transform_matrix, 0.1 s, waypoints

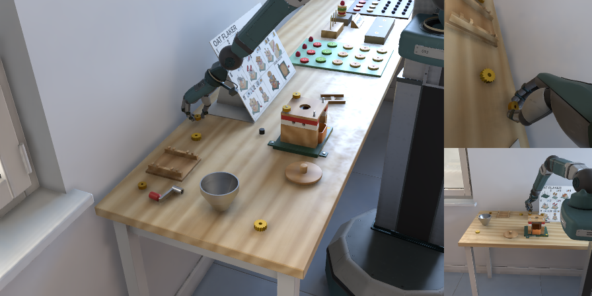R 354 -660 35, -18 -16 -97, 67 -75 0, 17, tips 15 30 124, 22 63 126, 4 61 125. Base. Camera 1531 201 849, -70 -46 -54, -52 85 -5
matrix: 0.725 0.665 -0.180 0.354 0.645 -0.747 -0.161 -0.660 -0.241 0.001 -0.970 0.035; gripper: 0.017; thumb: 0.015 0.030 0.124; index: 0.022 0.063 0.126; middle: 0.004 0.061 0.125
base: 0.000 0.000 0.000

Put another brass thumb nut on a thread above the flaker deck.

matrix: 0.734 0.657 -0.173 0.360 0.638 -0.754 -0.156 -0.639 -0.233 0.005 -0.972 0.050; gripper: 0.002; thumb: 0.016 0.043 0.121; index: 0.021 0.054 0.123; middle: 0.005 0.056 0.124
